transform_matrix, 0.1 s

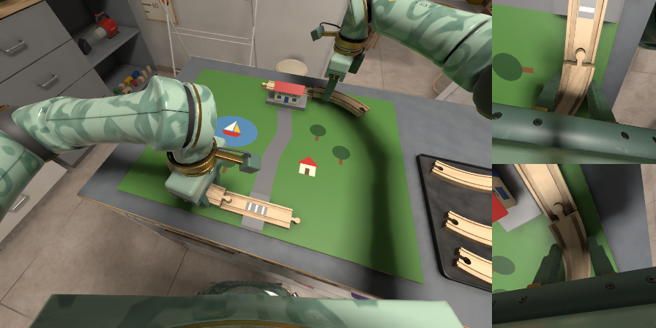R 678 -238 856, 1 -2 -100, 88 -47 2, 40. L 357 78 854, 0 0 -100, -93 37 0, 39. Base. Camera 200 1 1216, 53 1 -85, 1 -100 0
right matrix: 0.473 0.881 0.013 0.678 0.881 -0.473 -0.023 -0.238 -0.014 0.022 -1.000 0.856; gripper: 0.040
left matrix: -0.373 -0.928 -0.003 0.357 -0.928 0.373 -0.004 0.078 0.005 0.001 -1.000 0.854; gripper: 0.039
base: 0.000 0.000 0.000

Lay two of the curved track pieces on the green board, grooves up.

right matrix: 0.474 0.881 0.013 0.678 0.881 -0.473 -0.023 -0.238 -0.014 0.022 -1.000 0.849; gripper: 0.000
left matrix: -0.373 -0.928 -0.002 0.356 -0.928 0.373 -0.004 0.078 0.005 0.000 -1.000 0.847; gripper: 0.029
